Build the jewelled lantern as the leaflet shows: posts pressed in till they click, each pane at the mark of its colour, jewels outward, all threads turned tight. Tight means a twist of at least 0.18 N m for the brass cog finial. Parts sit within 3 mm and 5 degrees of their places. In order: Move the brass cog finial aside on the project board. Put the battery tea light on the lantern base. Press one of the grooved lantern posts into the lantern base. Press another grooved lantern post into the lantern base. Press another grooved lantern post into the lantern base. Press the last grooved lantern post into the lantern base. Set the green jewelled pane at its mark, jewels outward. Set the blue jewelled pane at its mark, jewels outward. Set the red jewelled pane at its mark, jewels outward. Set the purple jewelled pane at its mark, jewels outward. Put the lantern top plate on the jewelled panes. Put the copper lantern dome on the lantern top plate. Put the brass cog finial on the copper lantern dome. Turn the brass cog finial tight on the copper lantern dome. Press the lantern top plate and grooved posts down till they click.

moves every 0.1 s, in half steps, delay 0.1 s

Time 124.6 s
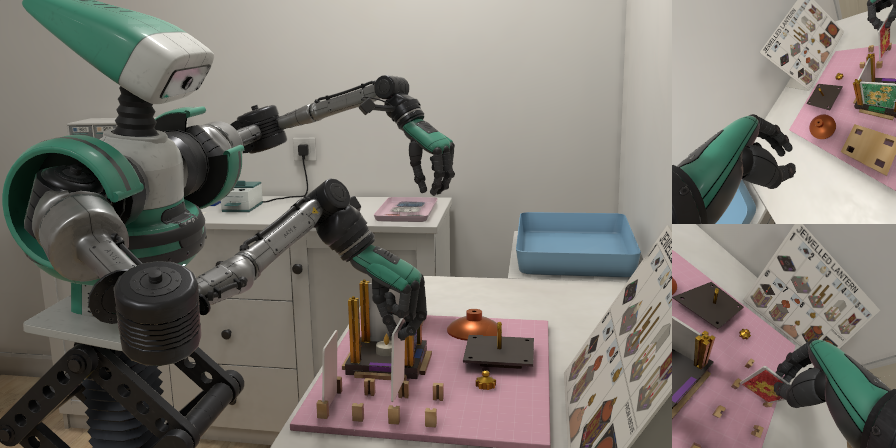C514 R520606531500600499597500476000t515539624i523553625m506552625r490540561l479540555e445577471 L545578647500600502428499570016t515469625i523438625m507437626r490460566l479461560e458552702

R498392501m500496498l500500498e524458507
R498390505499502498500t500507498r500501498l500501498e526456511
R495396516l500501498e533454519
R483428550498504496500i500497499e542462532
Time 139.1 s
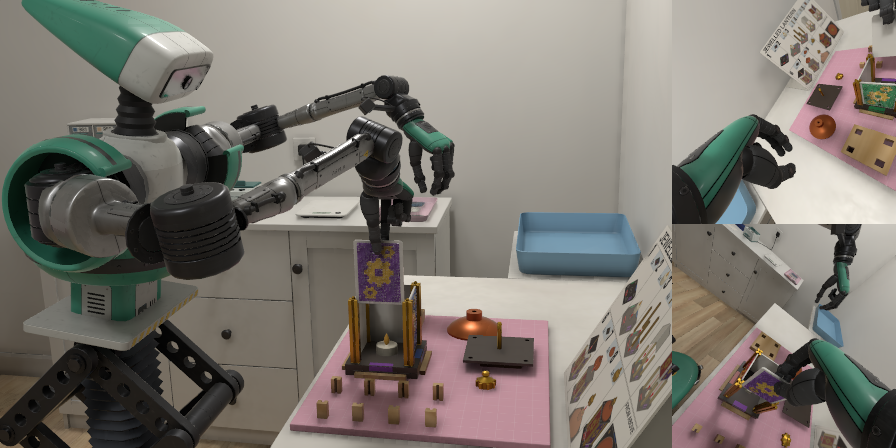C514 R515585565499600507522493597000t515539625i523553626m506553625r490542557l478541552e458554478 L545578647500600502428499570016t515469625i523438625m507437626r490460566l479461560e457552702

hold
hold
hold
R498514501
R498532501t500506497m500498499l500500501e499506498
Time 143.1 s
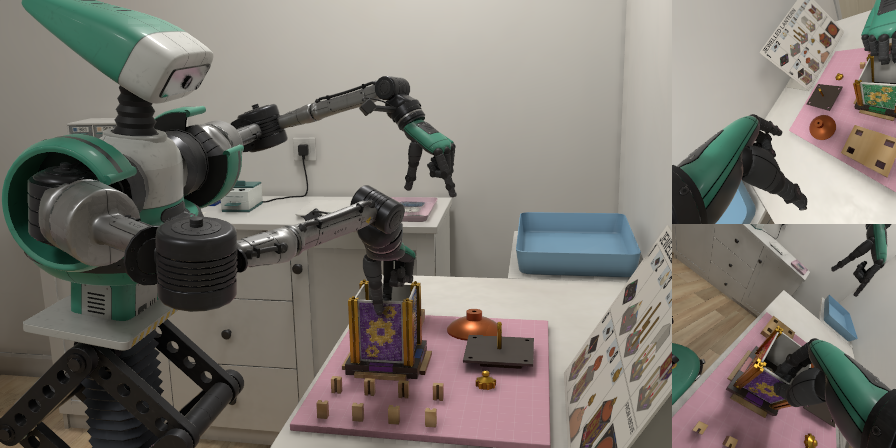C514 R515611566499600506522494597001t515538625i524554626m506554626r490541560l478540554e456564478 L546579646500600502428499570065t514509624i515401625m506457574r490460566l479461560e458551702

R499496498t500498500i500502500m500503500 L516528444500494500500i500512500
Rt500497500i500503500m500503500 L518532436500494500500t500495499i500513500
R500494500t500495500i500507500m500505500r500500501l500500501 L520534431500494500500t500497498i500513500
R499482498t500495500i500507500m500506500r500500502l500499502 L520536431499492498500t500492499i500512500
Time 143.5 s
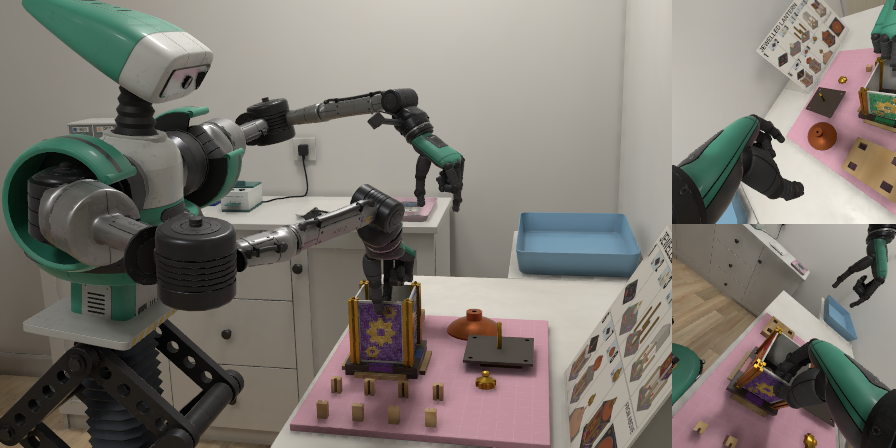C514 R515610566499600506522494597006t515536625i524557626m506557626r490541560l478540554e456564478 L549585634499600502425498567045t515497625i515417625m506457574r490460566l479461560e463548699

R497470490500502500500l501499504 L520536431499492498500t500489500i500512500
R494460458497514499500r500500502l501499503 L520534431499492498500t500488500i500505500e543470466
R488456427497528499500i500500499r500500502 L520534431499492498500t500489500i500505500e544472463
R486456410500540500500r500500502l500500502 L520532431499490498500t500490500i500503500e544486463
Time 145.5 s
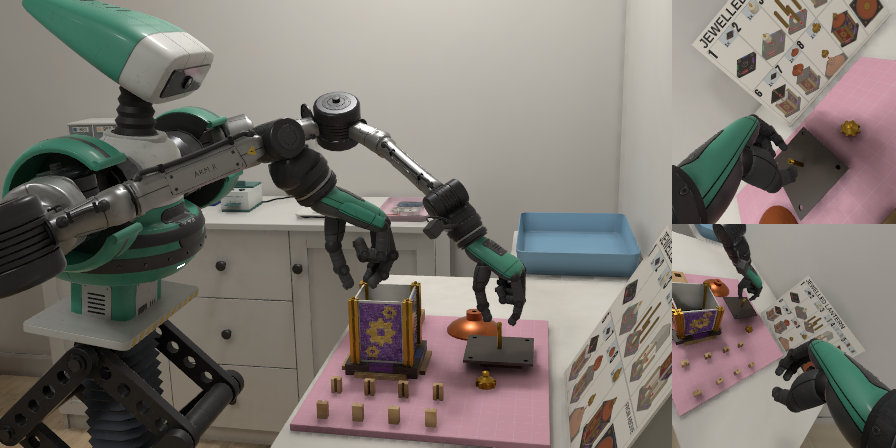C514 R505580506501600500596499528016t515531625i524562625m506563626r490540566l478539560e412551454 L567622576500600501413499550015t516474624i515432625m506457574r490459566l479461560e500544653

hold
hold
hold
L499512503500498500500t499495500i500505500
L500526504
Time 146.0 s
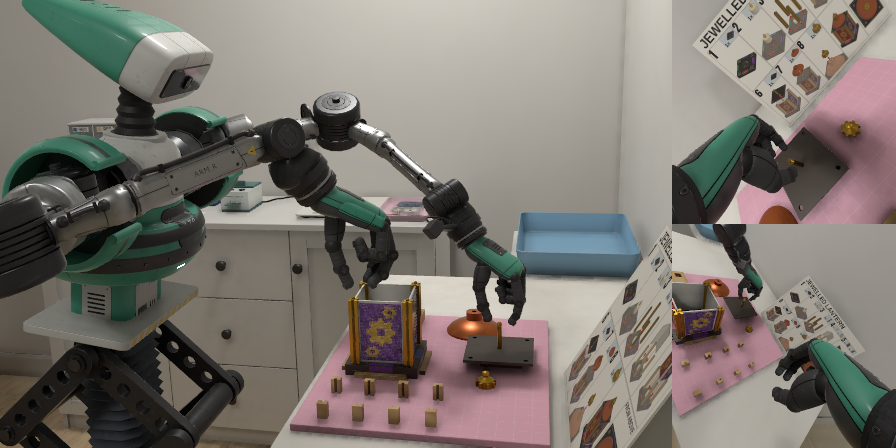C514 R505580506501600500596499528016t515531625i524562625m506563626r490540566l478539560e412551454 L567622576500600501413500549015t516474624i515432625m506457574r490459566l479461560e500544653

L500534504t499495500i500505500
L499532503t500495500i500505500
L498522501t500496500i500505500
L500512500t500495500i500505500
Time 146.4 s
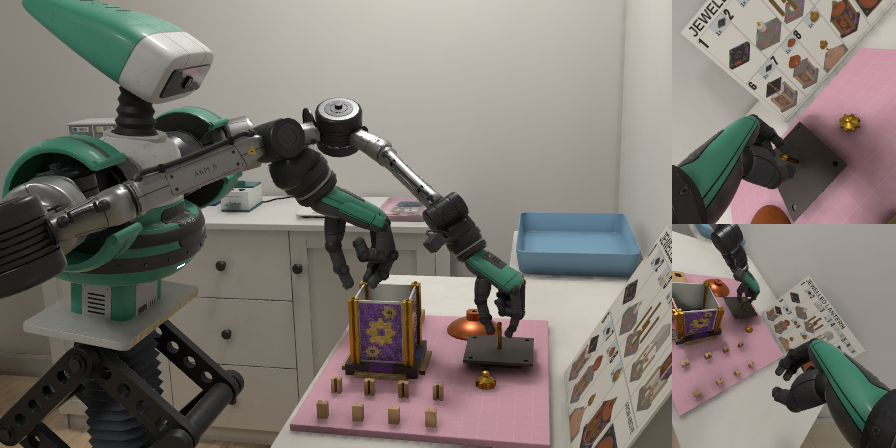C514 R505580506501600500596499528016t515531625i524562625m506563626r490540566l478539560e412551454 L567628576500600501413499549005t515468625i515438626m506457574r490459566l479461560e501547653

Lt500495500i501505500
Lt500495500i501505500
Lt500495500i501505500
Lt500498499i500503499
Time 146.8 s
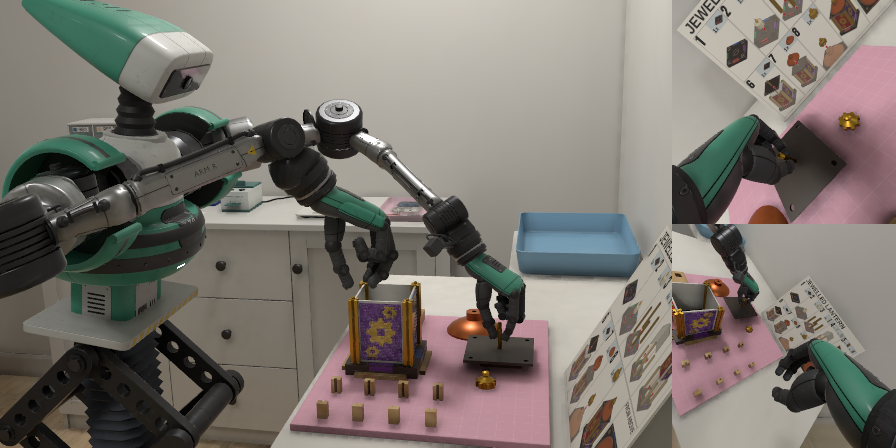C514 R505580506501600500596499528016t515531625i524562625m506563626r490540566l478539560e412551454 L567629576500600501413499549000t515464625i516443626m506457574r490459566l479461560e501548652

Lt501493497i501507497m500500499r500500499l500500499
Lt502488495i502511495m500500497r500500497l500500497
Lt502486495i502512495
Lm500500497r500500497l501500497
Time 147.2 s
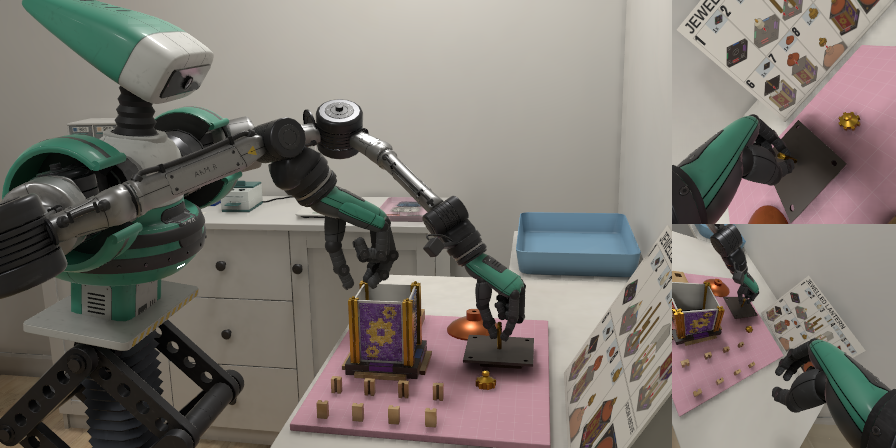C514 R505580506501600500596499528016t515531625i524562625m506563626r490540566l478539560e412551454 L567630576500600501413499549000t515462624i516444625m506457572r490459564l479461558e501548652

Lt501488496m500500497r500500497l501499497
Lt501492497i501508497m500500497
Lt501495499i501505499m500500497r500500497l500500498
L497496499m500500497r500500497l500500498
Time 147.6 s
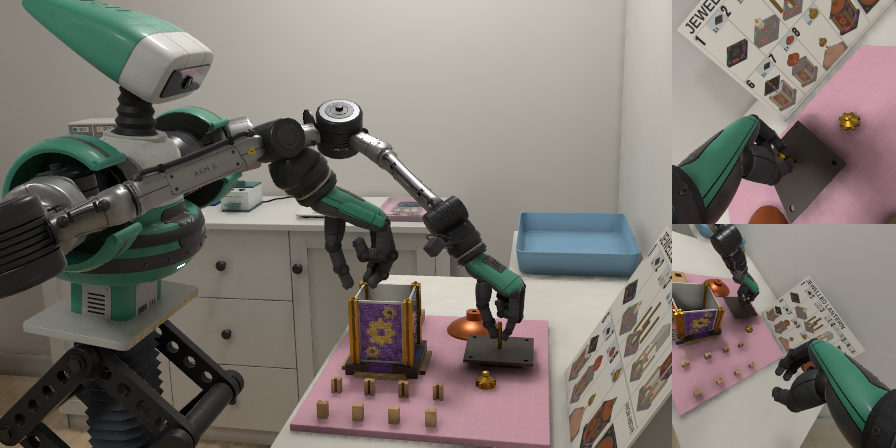C514 R505580506501600500596499528016t515531625i524562625m506563626r490540566l478539560e412551454 L567629576500600501413499549000t515463624i516444625m506456569r490460561l479460555e501548652

Lm500500497r500499498l500499498
L500498500l500499499
hold
hold
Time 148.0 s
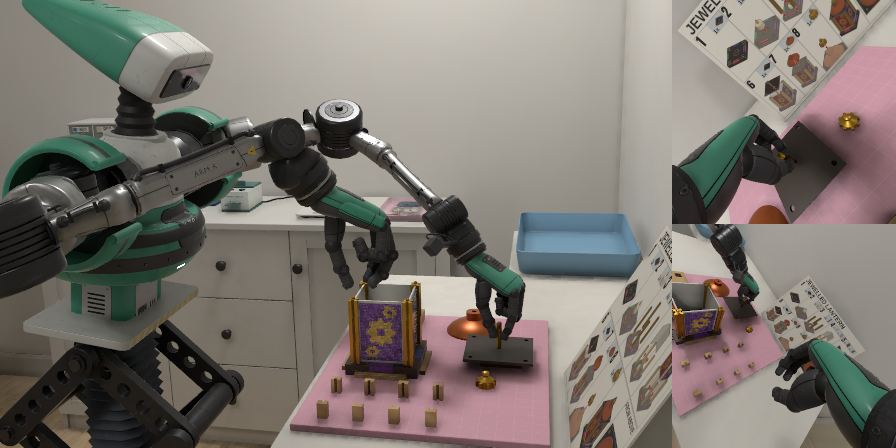C514 R505580506501600500596499528016t515531625i524562625m506563626r490540566l478539560e412551454 L567629576500600501413499549000t515463625i516444626m506456566r490459559l479459553e501548653

hold
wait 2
L500478500
L500454500e495476507
L500420500t501493498e490460512
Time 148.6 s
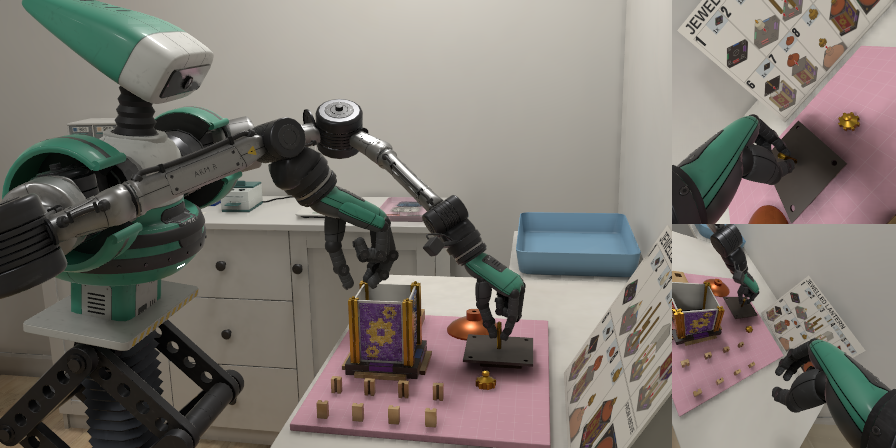C514 R505580506501600500596499528016t515531625i524562625m506563626r490540566l478539560e412551454 L567628576500600501413499549000t515463625i516444626m506456566r490459559l479459553e501547653

Re498494501 L498400501e488454516
L496384500t501492497i501507497m500499500r500499499e485454519
L486386499498500501500t501491497i501509497m500499499l500499499e481454519
L455406501t501490496i501510496m500499498r500499498
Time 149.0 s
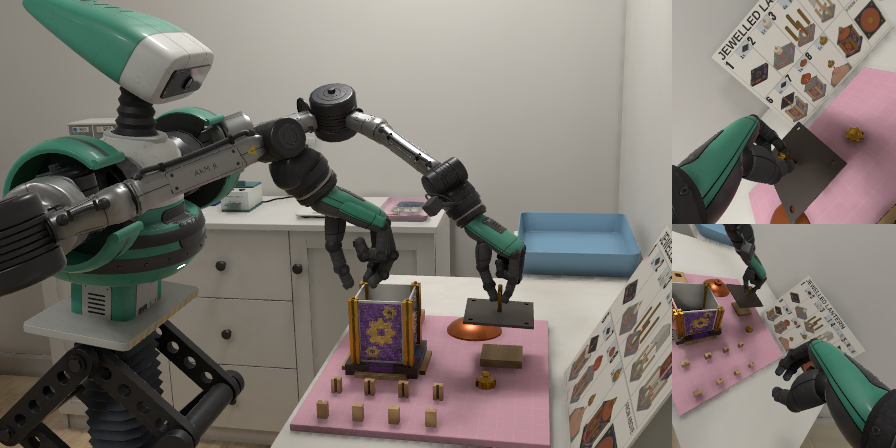C514 R505579506501600500596499528016t515531625i524562625m506563626r490540566l478539560e412550454 L566609576500600501413500549000t515463624i516444626m506456566r490459558l479459553e498539656

L426430501t501489496i502511496l500499499
L402460502t501488496i502512495m500500498l500500499
L388482503r499499499
L381494502e471484540
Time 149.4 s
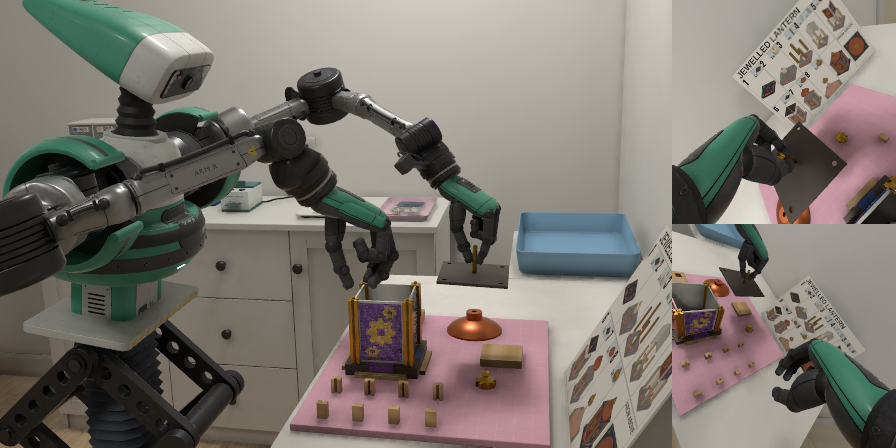C514 R505580506501600500596499528016t515531625i524562625m506563626r490540566l478539560e412550454 L553594576501600500413500549000t515462624i516444625m506455564r490458557l478458552e493531664

L381498502e473484535
L386502502e478490527
L397506503e483492520
L424512502e490496512
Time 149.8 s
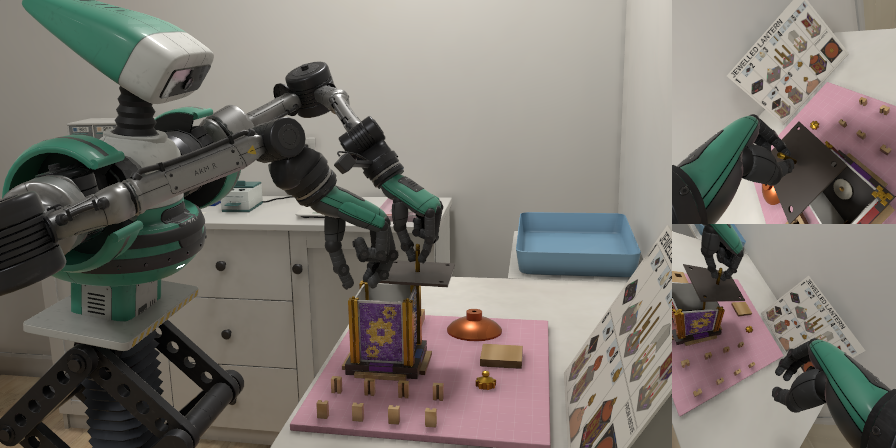C514 R505579506501600500596499528016t515531625i524562625m506563626r490540566l478539560e412550454 L529593577501600500413501549000t515462624i516445625m506455563r490457556l478458551e487529671

L453516500499500503500e497502504
L479514500e500502500
Le501500497
hold
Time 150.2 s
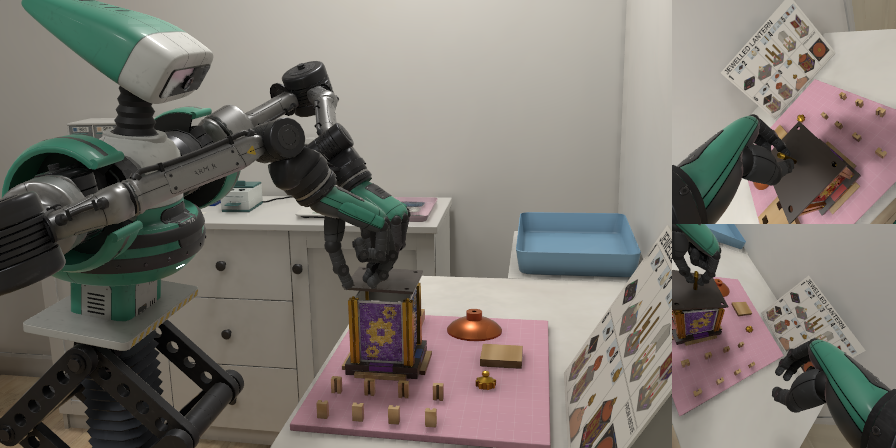C514 R505580506501600500596499528016t515531625i524562625m506563626r490540566l478539560e412550454 L518596578500600500413500549000t515462624i516445625m506455563r489457556l478458551e486529673

hold
hold
L498504501499498498500
L496508500499496494500
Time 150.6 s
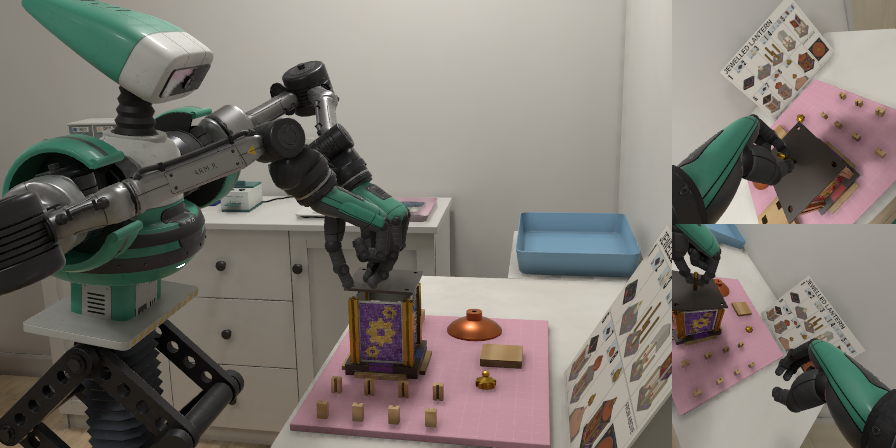C514 R505580506501600500596499528016t515531625i524562625m506563626r490540566l478539560e412550454 L518596577500600500413500549000t515462624i516445625m506455563r489457556l478458551e486528673

L496510500
L497506499
L500506500
L500506500
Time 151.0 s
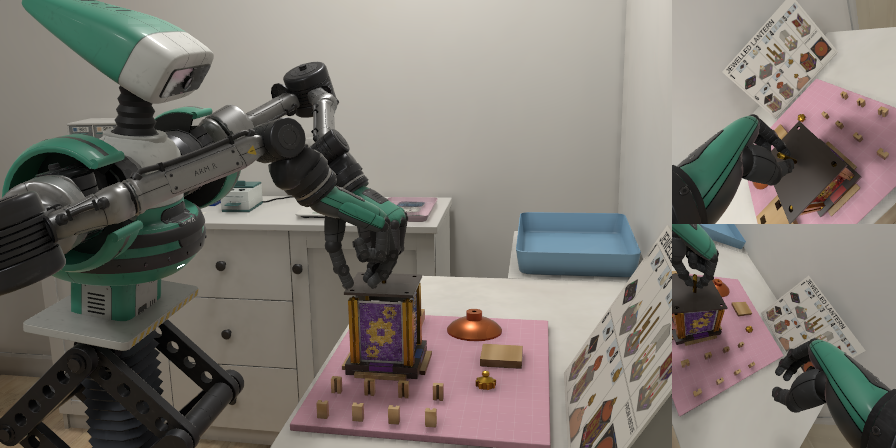C514 R505580506501600500596499528016t515531625i524562625m506563626r490540566l478539560e412550454 L517598577503600499412503547000t515462624i516445625m506455563r489457556l478458551e487529672

L501506502
L500506500
L500506500
L498506501
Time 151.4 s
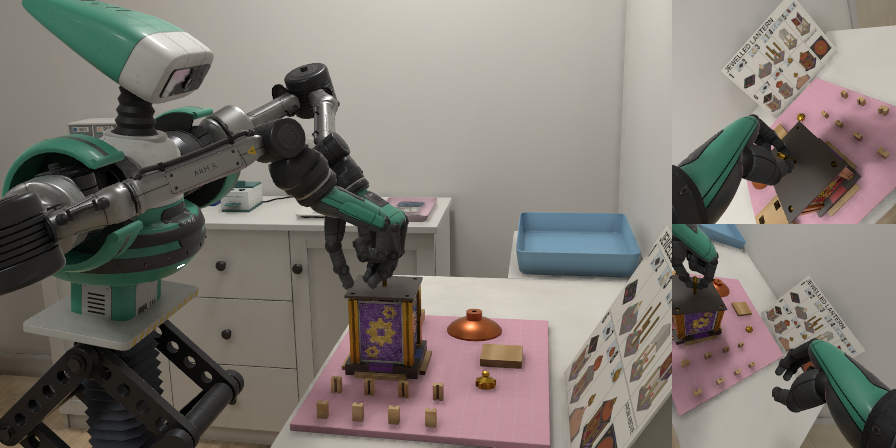C514 R505580506501600500596499528016t515531625i524562625m506563626r490540566l478539560e412550454 L517599577503600499412503547000t515462624i516445625m506455563r489457556l478458551e487530672

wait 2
L500498500t502489497i502510497
Lt501496499i501504499
L500496500t500501500i500499500
hold
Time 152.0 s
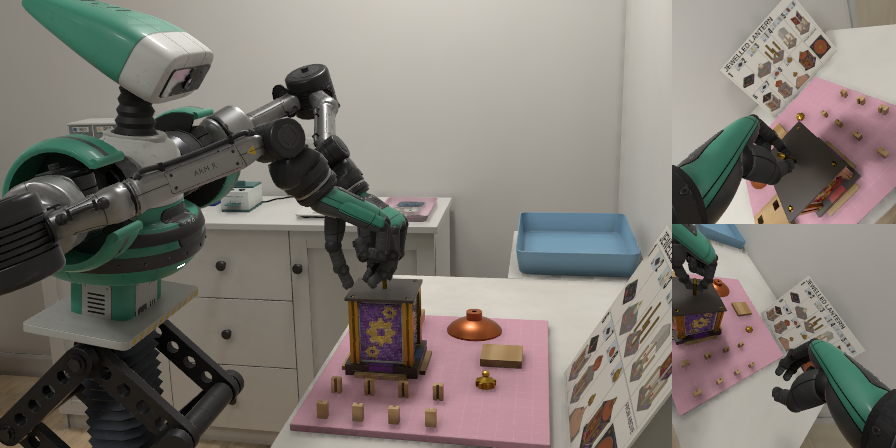C514 R505580506501600500596499528016t515531625i524562625m506563626r490540566l478539560e412550454 L517600578503600499412503547000t515462624i517444625m506455563r489457556l478458551e487530672

L500496500t500502500i500499500
L500494500t500502500i499498500
L500484500t500505500i499496500m500500501
L504474503t500510500i499490500m500499504r500500503l500500503
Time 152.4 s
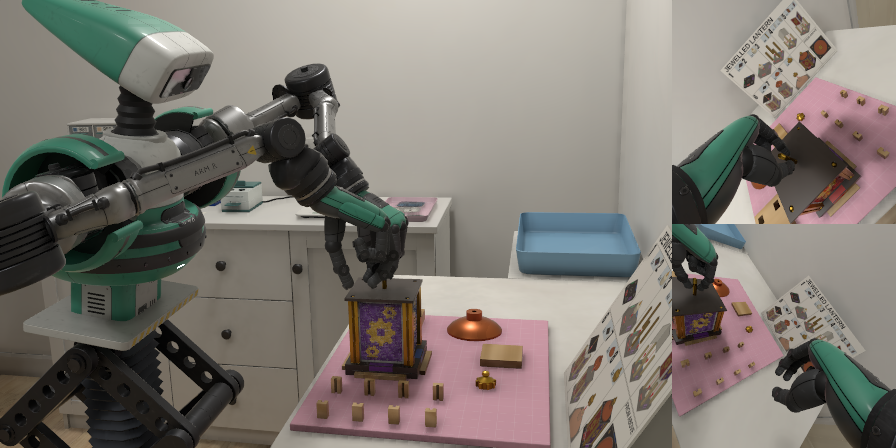C514 R505580506501600500596499528016t515531625i524562625m506563626r490540566l478539560e412550454 L517599577503600499412503547001t515465624i516442625m506455563r489457556l478458551e487530672

L520472517t500514500i499485500m500500505r500502506l500501504
L542480532500498500500t500517500i499482500m500501508r500501504l501502506
L560506545500496500500r500502506l501501503e485516528
L573532552501494502500i500493500m500501505r501502504e492522523
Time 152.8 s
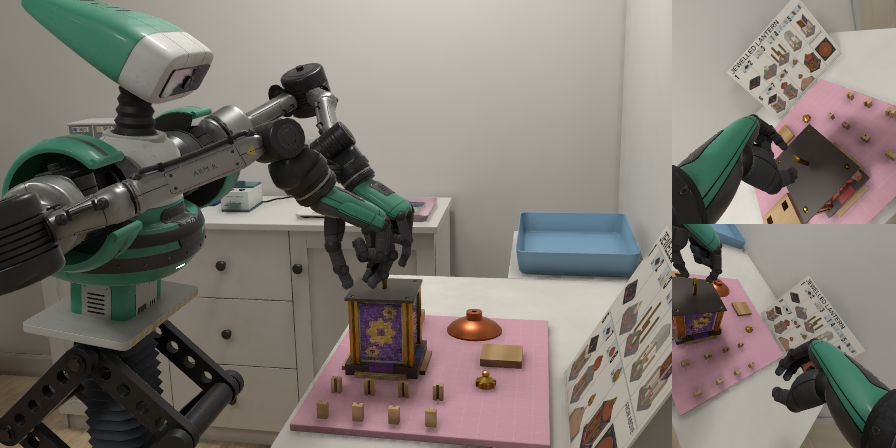C514 R505580506501600500596499528016t515531625i524562625m506563626r490540566l478539560e412550454 L521595581503600499412503547022t515479625i515427625m506455568r490458561l478460555e485530676

L577546556501492502500l500500502e495530521
L577548556498492501500m500500502r500500502e496540522
L575546555500494500500e499542519
L573548556501494502500
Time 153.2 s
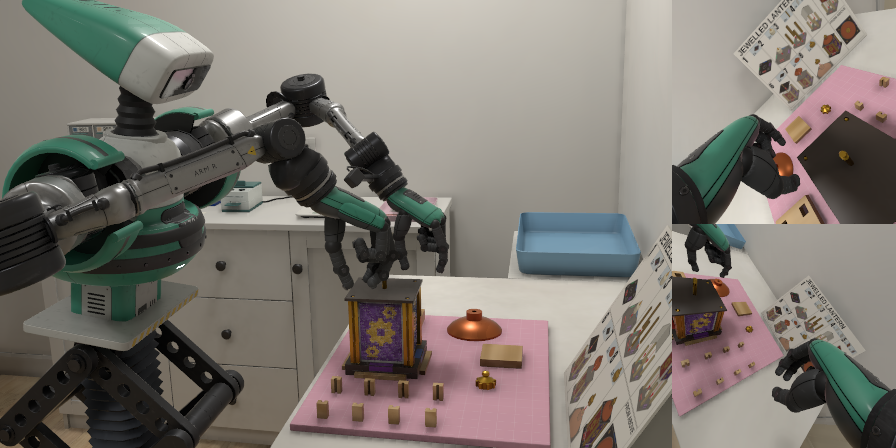C514 R505580506501600500596499528016t515531625i524562625m506563626r490540566l478539560e412550454 L537603592501600499409501542032t515486624i515421625m506456573r490460565l478460558e484536680

L575548555500492500500l501501501
L574548554500492500500
Re500502500 L569552549e510532497
L559558543500496500500e512534493
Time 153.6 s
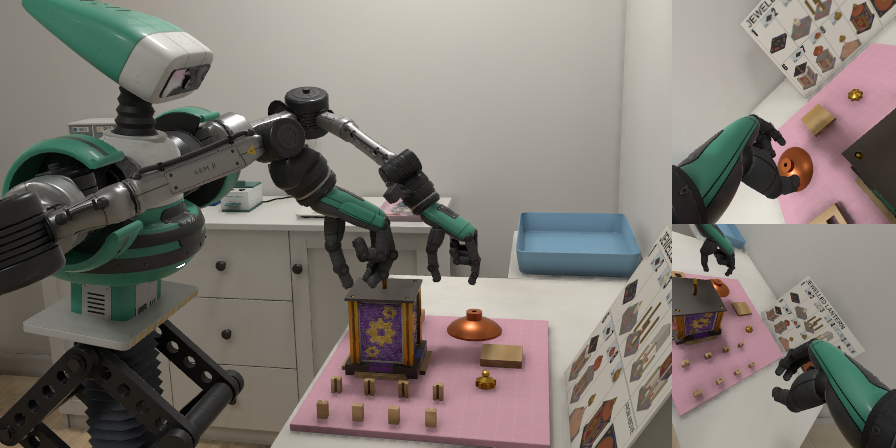C514 R505580506501600500596499528016t515531625i524562625m506563626r490540566l478539560e412550454 L553613603500600500407500538033t515486624i515421625m506456574r490460566l479461559e485542681

L541554530
L522542516
L506522503
L500508500
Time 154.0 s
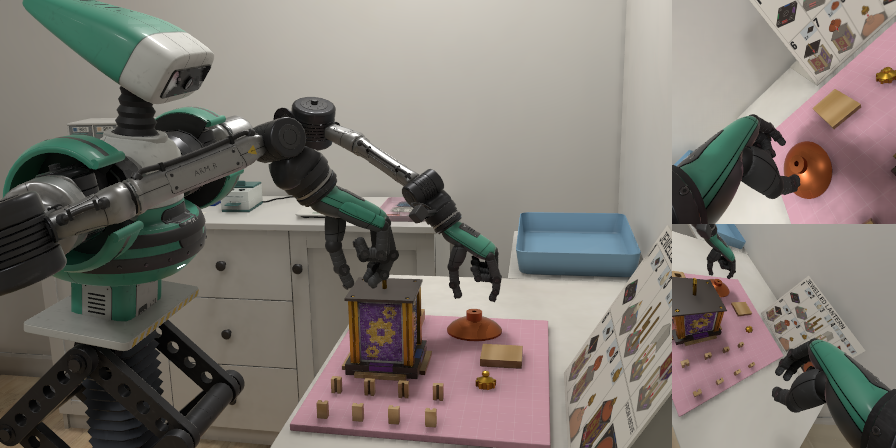C514 R505580506501600500596499528016t515531625i524562625m506563626r490540566l478539560e412550454 L562624610499600500407499537033t515486624i515421625m506456574r490460566l479461559e487548680

hold
L498500501
Lt500497500i500503500
L498510501t500495500i500505500
